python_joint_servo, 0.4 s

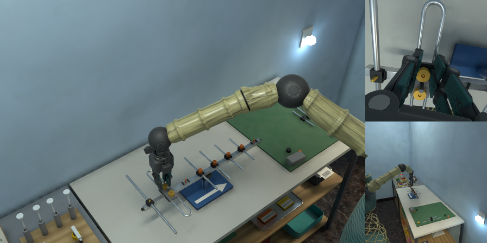R joints 115 -7 49 65 -45 -67 72, 838 213 949, 1 0 -100, -32 -95 0, 22. Torso joints 596. Base. Camera 51 966 2231, 50 -55 -67, -74 -67 0
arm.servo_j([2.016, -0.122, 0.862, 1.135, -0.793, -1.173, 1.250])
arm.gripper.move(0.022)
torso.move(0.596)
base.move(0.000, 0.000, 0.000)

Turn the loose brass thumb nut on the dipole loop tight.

arm.servo_j([2.042, -0.134, 0.816, 1.150, -0.737, -1.147, 1.565])
arm.gripper.move(0.014)
